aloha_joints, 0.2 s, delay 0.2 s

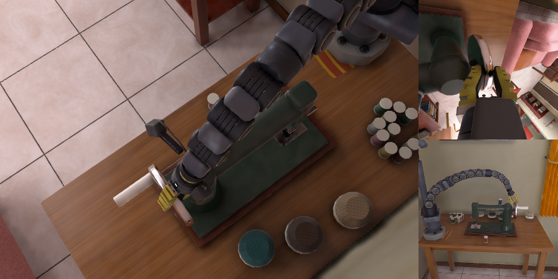R joints -2 21 6 8 -13 20 -76, 638 -105 236, 42 -18 -89, 84 -29 46, 17. Camera 694 37 941, -24 -20 -95, -56 83 -4
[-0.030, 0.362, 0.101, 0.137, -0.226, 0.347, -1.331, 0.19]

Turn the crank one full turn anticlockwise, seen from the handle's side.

[-0.013, 0.359, 0.229, 0.138, 0.080, 0.343, -1.630, 0.10]
